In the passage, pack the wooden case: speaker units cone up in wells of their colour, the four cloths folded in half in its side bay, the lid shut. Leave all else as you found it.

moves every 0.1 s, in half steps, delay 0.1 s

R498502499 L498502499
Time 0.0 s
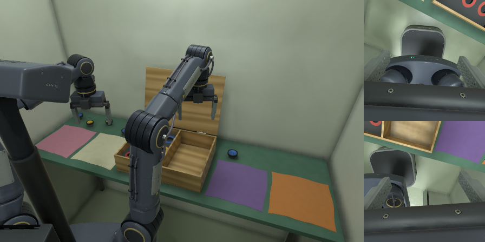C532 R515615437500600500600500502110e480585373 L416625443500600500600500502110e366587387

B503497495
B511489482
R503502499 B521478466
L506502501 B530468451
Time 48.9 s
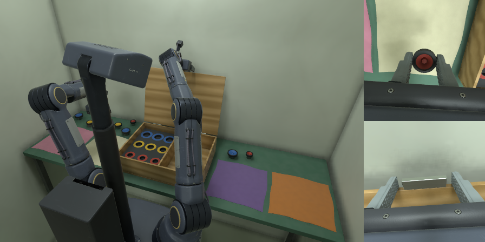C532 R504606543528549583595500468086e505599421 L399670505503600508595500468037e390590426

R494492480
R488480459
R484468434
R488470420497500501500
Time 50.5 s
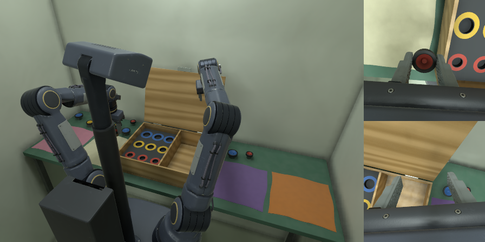C532 R536630502512586550599487499072e530590395 L420671491503600509595500468037e388589419

R570562447469486497500 L579502448
R567562452471486498500 L577502449
R564568462472484499500 L575502450
R558578470472484499500 L577504451
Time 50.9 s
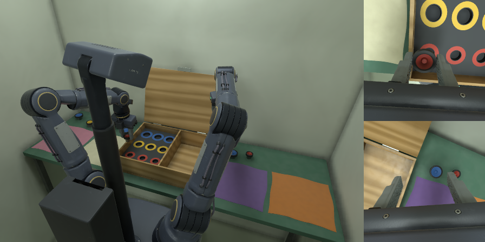C532 R550643492509595531598487513072e535591395 L437671481503600509595500468037e388589418

R548586483476482501500 L574516452
R540590496479482503500 L565530456
R535594505482482503500 L541550471
R530594509482482503500 L516562489
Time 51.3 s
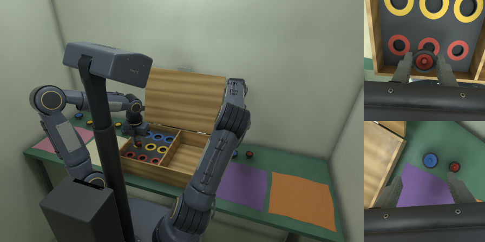C532 R561664489504599514595492530072e541597405 L452677471502600509595501468037e393588423

R530596509482480503500 L502558497
R528598508482482503500 L499544497
R521598504487488502500 L499524497
R514598504492492502500
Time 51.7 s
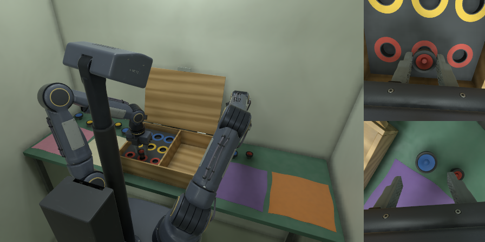C532 R567682491500600502591499541072e545604415 L453686471503600508595500468037e396588427

R507590500 L498500499
R503580499
R501558498501500498500
R498538499
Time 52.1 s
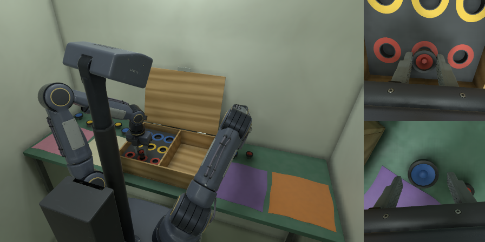C532 R568700491500600500590500544072e548611422 L453686471503600508595500468037e396588427

R498520499
R498514499
R500508500
hold
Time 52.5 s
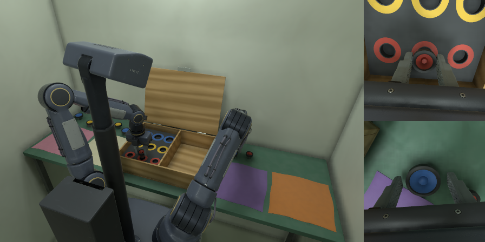C532 R568705492500600500590500544072e548613423 L453686471503600508595500468037e396588427

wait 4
R498500499
hold
hold
hold
L501502498
L501506498
L501510498
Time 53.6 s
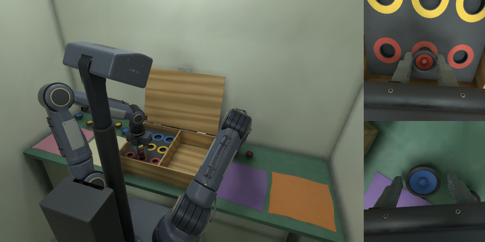C532 R568705492500600500590500544072e548613423 L453687471503600508595500468037e396588427

L499512497
L499512497
L498512499
L498512499
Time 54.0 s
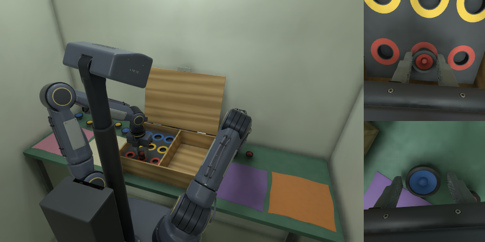C532 R568705492500600500590500544072e548613423 L453689470503600508595500468037e397588428

L498512499
L499512497
L499512497
L501512498
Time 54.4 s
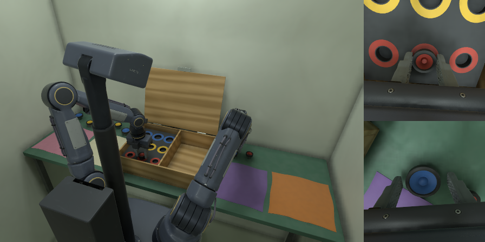C532 R568705492500600500590500544072e548613423 L453691471503600508595500468037e398589429

L500512500
L498500499
hold
hold
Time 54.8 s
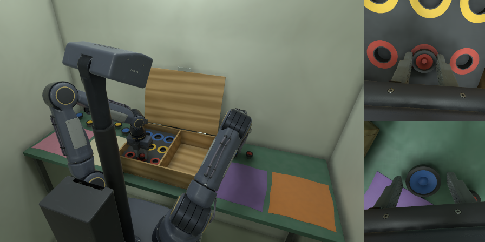C532 R568705492500600500590500544072e549613423 L453692471503600509595500468037e398589430

L501502498
hold
hold
R498500499500500500494 L498502499500500500512
hold
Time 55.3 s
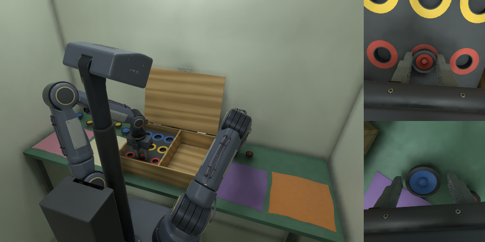C532 R568705492500600500590500544072e548613423 L453692471503600509595500468037e398589430

hold
R501502498500500500494
hold
R499500497500500500494
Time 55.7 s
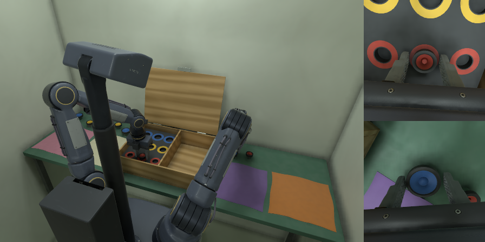C532 R568705492500600500590500544060e548613423 L453692471503600508595500468049e398589430

R498500499
R500500500500500500494
hold
R498502499500500500494
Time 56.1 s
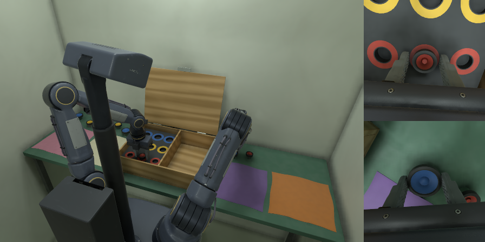C532 R568704492500600500590500544053e549613424 L453692471503600508595500468049e398589430

hold
hold
L499478497
R499498497 L498454499
R498480496 L495432504
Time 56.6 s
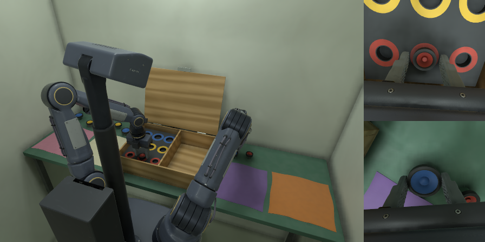C532 R568704492500600500590500544052e548613424 L453689470503600508595500468049e398589429

R498456496 L490420513
R498430496 L472438534
R497412493 L453464558500502500509
R492406490 L441486572
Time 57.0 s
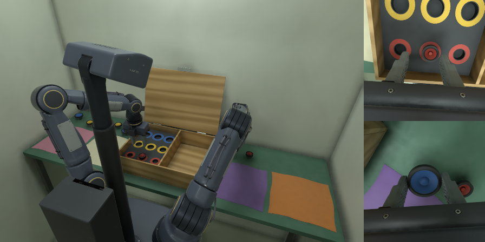C532 R568694491500600500590500544052e547610421 L449675476503600509595500467049e392588423

R483412489500498500500 L440496574500500500500
R465430488500488500500 L439500575
R448448485500476500500 L437500576
R433470482500468500500 L439500573
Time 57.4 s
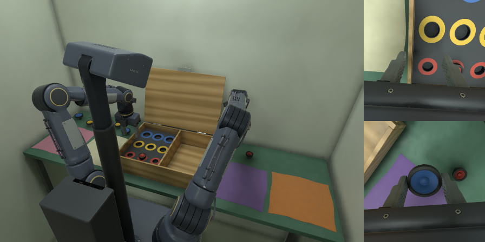C532 R561676488500600500586500551052e543602413 L434673494503600508594499467058e393589427

R422482482500466500500 L439500575
R415490490500466500500 L439500575
R414494498500468500500 L439500575
R411496511500472500500 L443502577
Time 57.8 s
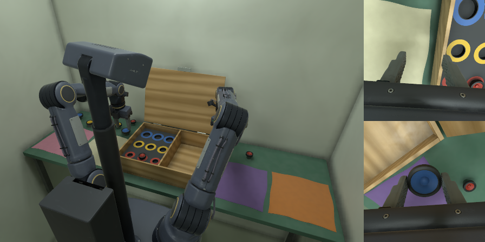C532 R546673486500600500572500569052e540599410 L423673508503600508594499467058e395591433

R409498521500478500500 L451506580
R411500530499482502500 L472514584
R412502532499482502500 L490520588
R413502533500482500500 L508526590
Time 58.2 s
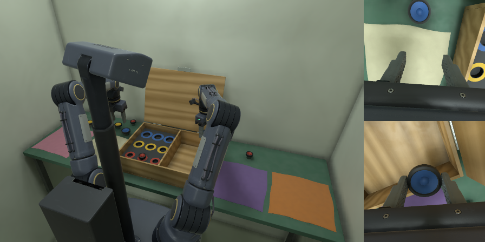C532 R527672491500600500560500580052e535599414 L415675526504600508594499467058e398595445

R413500533502482501500 L516530588
R411500534502480501500 L522532589
R413502533500482500500 L522530586
R411502534500482500500 L522530589
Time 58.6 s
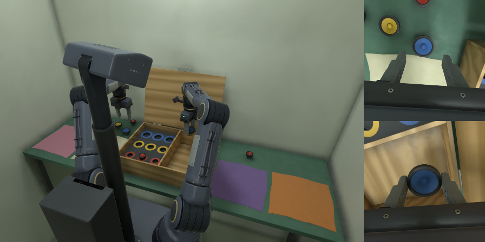C532 R508672499500600500548500588052e528602422 L418681546503600508594499467058e404606463

R412502532500482500500 L522532586
R414508532502480501500 L518544577
R421518529502482501500 L516558566
R448542520502488501500 L511568540
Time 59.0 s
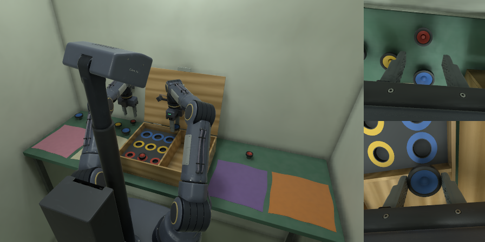C532 R490674506500600500536500593052e517608432 L422689563503600507594499467058e411626479

R474560508 L505570515
R493558500500500500500 L501552503
R499544497 L500534500
R501522498 L501520498
